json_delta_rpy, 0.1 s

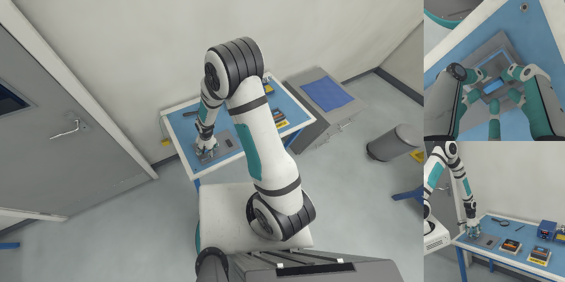R 441 184 39, 0 0 -100, 92 39 0, 46, tips 0 -32 147, 29 -10 146, 18 25 147, -18 25 147, -29 -10 146. Camera 8 184 902, 49 -3 -87, -6 -100 0

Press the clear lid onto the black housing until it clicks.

{}
